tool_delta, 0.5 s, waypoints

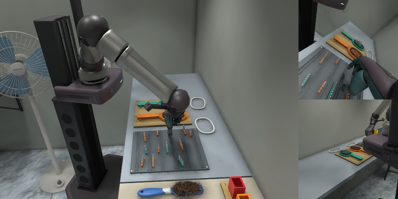R 51 580 748, -4 100 -1, -1 1 100, 33, tips 15 13 125, 15 80 125, 6 43 74, -10 40 66, -21 39 60. Base. Camera 647, -3 49 87, 100 6 0

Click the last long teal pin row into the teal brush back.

R510452517498495498501t500499500i500500500m500500500l501500499 B500500500
